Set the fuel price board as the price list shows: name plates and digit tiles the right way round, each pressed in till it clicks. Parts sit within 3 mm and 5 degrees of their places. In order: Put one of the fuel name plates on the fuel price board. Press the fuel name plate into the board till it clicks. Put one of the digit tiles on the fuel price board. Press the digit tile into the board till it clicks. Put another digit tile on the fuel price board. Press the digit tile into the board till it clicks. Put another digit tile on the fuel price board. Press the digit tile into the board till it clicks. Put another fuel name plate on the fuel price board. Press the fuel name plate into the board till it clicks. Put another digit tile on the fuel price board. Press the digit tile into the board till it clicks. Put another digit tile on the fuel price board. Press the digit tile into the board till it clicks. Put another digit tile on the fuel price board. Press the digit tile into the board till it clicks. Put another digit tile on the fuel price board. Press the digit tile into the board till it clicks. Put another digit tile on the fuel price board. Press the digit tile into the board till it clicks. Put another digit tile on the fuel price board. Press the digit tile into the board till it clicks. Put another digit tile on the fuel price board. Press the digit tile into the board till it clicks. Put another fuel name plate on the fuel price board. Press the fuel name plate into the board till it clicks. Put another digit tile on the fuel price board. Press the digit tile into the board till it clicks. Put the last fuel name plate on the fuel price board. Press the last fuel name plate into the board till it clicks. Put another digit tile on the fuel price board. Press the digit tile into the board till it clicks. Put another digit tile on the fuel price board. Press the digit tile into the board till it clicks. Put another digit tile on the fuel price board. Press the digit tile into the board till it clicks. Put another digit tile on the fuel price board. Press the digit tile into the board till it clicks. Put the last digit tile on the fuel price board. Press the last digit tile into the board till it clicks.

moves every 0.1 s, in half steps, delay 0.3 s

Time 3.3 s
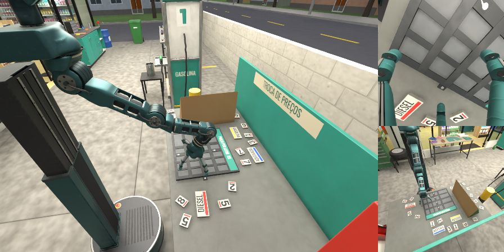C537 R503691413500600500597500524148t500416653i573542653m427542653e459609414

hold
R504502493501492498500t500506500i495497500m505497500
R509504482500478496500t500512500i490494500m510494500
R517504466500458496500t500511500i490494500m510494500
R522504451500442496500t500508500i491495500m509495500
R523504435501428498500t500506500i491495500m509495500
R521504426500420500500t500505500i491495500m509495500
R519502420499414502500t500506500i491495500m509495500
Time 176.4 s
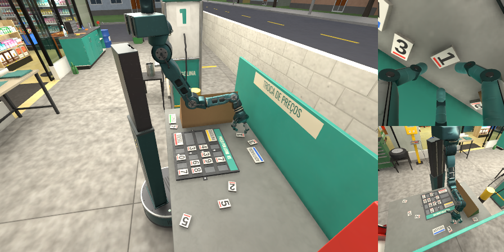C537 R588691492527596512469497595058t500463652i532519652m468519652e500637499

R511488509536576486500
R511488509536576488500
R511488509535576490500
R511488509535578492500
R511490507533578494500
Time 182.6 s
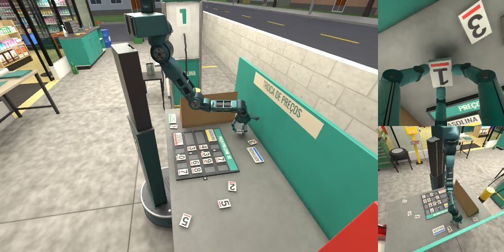C537 R585695492500600500429500429044t500469652i526515652m474515652e507633490

R477488512500472500500
R483494508500478500500
R491498505
R496500502
hold
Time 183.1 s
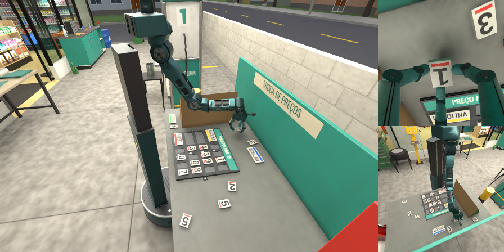C537 R580692494501600500445500416044t500469652i526515652m474515652e505634490

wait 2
B499500496
B496500490
B493500481
B491500473
R498498496 B489500465
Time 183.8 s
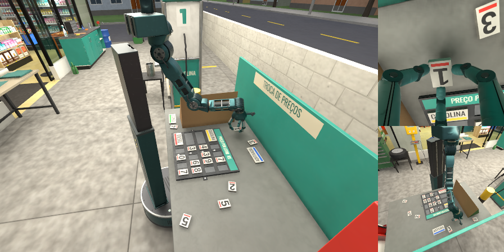C537 R579692495500600500448500415044t500469652i526515652m474515652e505635490

B486501458
B483501451
B481501446
B479501440
R498498498 B477501434
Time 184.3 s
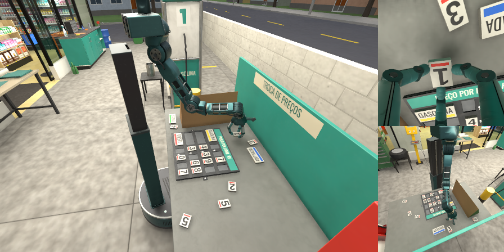C537 R575692478500600500439500421044t500469652i526515652m474515652e500634482

B476502428
B474502423
B473502420
R498500501 B472502418
B471502414
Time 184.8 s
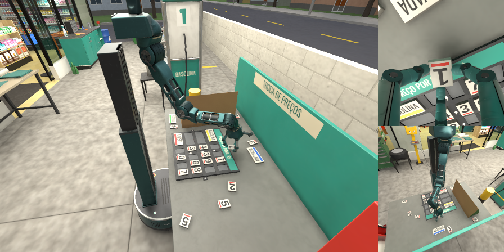C537 R559692445500600500423500436044t500469652i526515652m474515652e487634465

B470503412
B470503411
B470503412
B470503413
B471503414
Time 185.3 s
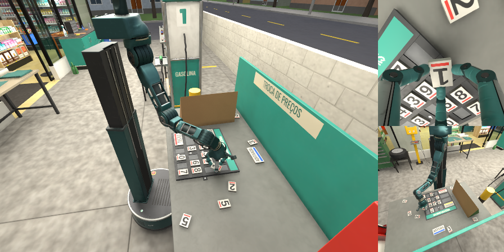C537 R528692408500600500408500462044t500469652i526515652m474515652e465634448

B471503416
B472503418
B473502422
B475502426
B476502430
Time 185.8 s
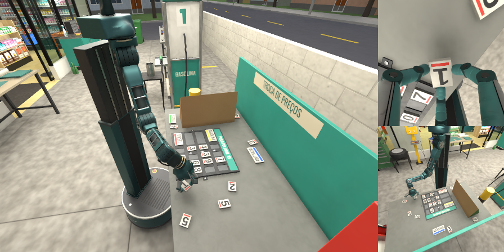C537 R484692380500600500400500492044t500469652i526515652m474515652e437634439

B478502433
Ri494495498m505497499 B480502440
Ri494495498 B482502446
Ri494495498 B484502453
Ri494495498 B487501461
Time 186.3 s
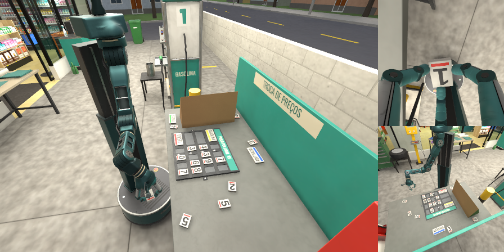C537 R443692369500600500402500519044t500469652i526515652m474515652e413634437

R504500500i494495498 B490501468
R504500499i494495498 B492501474
Ri494495498 B494501481
R502500501i494495498 B497501490
Ri494495498
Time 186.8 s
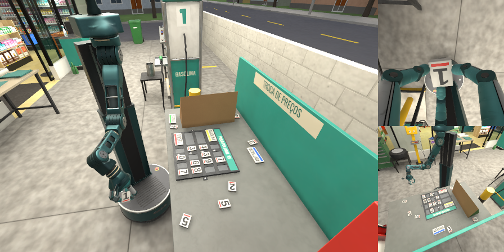C537 R417691368500600500406500534044t500469652i526515652m474515652e398634440

Ri494495498m506496498
R502500499i494495498
Ri494495498
Ri494495498
Ri494495498
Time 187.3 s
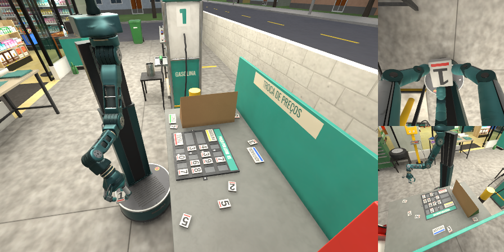C537 R413692368500600500407500537044t500469652i526515652m474515652e395635441

Ri494495498
Ri494495498
Ri494495498
Ri494495498
R501498502500498500500i494495498 B500500500
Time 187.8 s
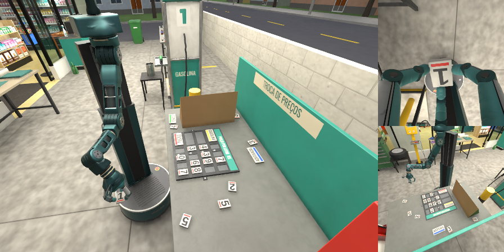C537 R412692368500600500407500537044t500469652i526515652m474515652e395635441

R511488513497486497500i494495498
R523478529496472493500i494495498
R535466545491456487500i494495498
R542458558487444482500i494495498
R544450563479438471500i494495498
R543446562476438462500i494495498
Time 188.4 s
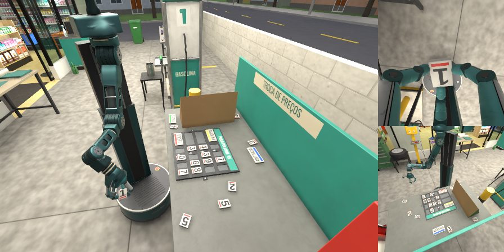C537 R415689372503600498403504525044t500469652i526515652m474515652e395636443

R538446557470444452500i494495498
R534448549470454446500i494495498
R526456541472466446500i494495498
R520464531474476451500i494495498
R515476521481484463500i494495498
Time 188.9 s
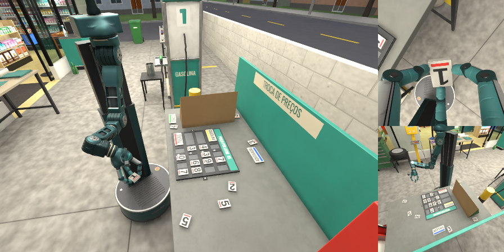C537 R427675386537591485410532471044t500469652i526515652m474515652e394641453

R509484513488490476500i494495498
R505492505495496488500i494495498
Ri494495498
Ri494495498
Ri494495498
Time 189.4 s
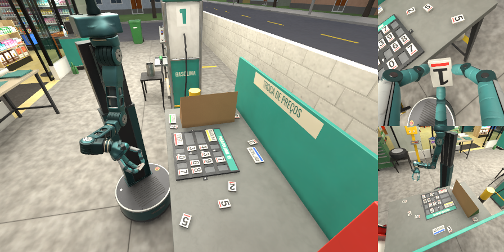C537 R432667392567571479430551450044t500469652i526515652m474515652e391643460

R504502501498498501500i494495498
R520512504490492507500i494495498
R541522508479482515500i494495498
R565534512465470521500i494495498
R580540517454458524500i494495498
R590544521447448526500i494494498
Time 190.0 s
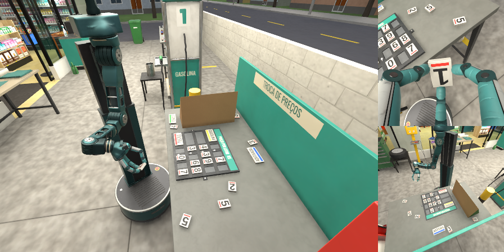C537 R435669393566572478431547445044t500469652i526515652m474515652e392643461

R590544521445440526500i494494498
R587540523445436524500i494494498
R583536522446432520500i494495498
R579532523448430514500i494495498
R574528523451426513500i494494498
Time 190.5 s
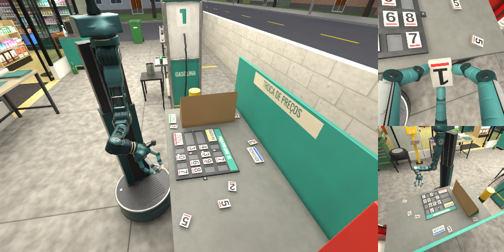C537 R456680397561575473458502409044t500469652i526515652m474515652e399643461

R568522526455424512500i494494498
R563518526457422513500i494494498
R559514525461422512500i494494498
R557510527463420512500i494494498
R554506530466420515500i494494498
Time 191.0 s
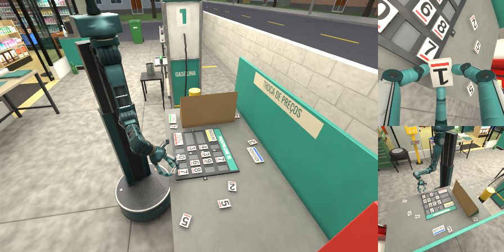C537 R475687403566573482521458412044t500469652i526515652m474515652e408641457

R551504533468420516500i494494498m505497498
R546502534469420520500i494494497
R543500537473420523500i494494497
R539498545473420530500i494494497
R536498550472422532500i495494498
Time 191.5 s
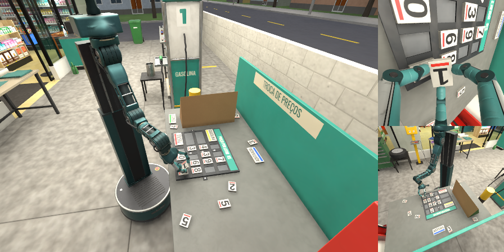C537 R489690411562578505574444463044t500469652i526515653m474515652e421636452

R533498553471424535500i495494498
R530500556469424535500i495494498
R526508562468424532500i494494498
R523516565469424529500i494494498
R520522560474432524500i494494498
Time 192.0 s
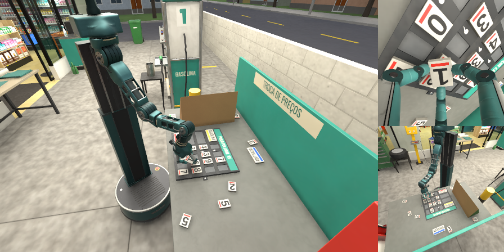C537 R497690424529594517588467534044t500469652i526515652m474515652e438628455

R516524552479442517500i494494497
R510522538487458509500i494494497
R505516524493472504500i494494497
R502508509496486501500i495494498
Ri495494498
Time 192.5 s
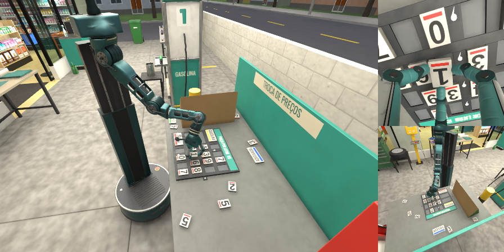C537 R502695438501600502555497583044t500469652i526515652m474515652e448626468

R500500500i495494498
Ri494494498
R502502501i494494498
R502510501i494494498
R502516501i494494497
R500516500i494494497
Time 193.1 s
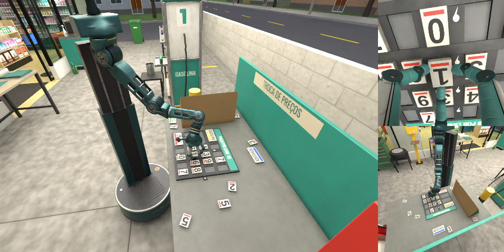C537 R502697440500600500547500588044t500469652i526515652m474515652e447627471

R500512500t500503499i496496498m504498499
R500506500t500501500i499499500m501499500
Rt500499500i501500500m499500500
Rt500499500i501501500m499501500
Rt500498500i502501500m498501500
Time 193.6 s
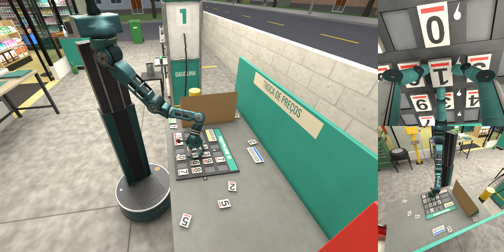C537 R502700440500600500547500588044t500468652i526515652m474515652e448626471

Rt500497500m498501500
hold
Rt500497500
R499496498
R499484498t500497500
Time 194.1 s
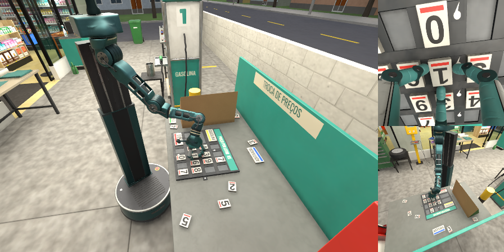C537 R503700440500600500547500588049t500467652i528516653m472516652e448626471

R499476498t500498501i497498500m503498500
R498482501t500499501i492495500m508496500
Rt500499500i489494500m510494500
R498500501t500503499i498499499m502499499
R498500501t500509498i495497497m505497497
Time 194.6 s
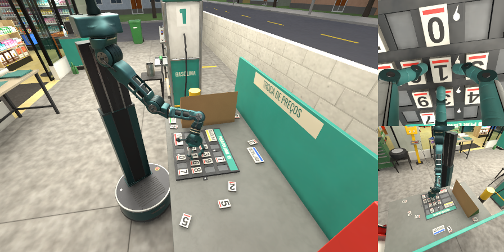C537 R502697440501600500548500588049t500464652i527516653m473516652e448627471

Rt500505500i497498500m504498500
R498502499t500508501i498499501m502499501
Rt500509501i499499501m501499501
R500504500t500501500i498499499m502499499
R500508500t500503498i492495497m508495497
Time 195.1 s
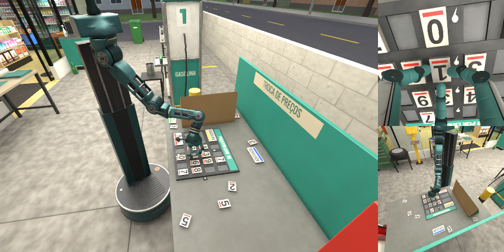C537 R502697440500600500547500588032t500470652i518511652m481511651e447628471

R500516500t500501500i501500500m499501500
R500526500t500505500i498499500m501499500
R499534502t500505499i498499499m502499499
R499536502
hold
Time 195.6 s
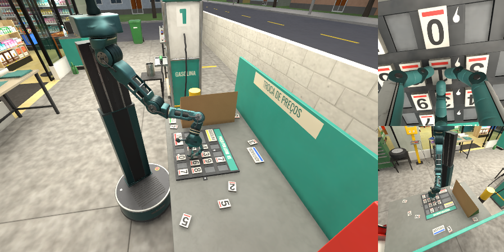C537 R502698440500600500547500588021t500477651i514508650m485509650e447627471

hold
hold
R502506507t500501501
R499482510t500493503i508505503m492505503
R488472528504494501500t500478503i523513504m477513504
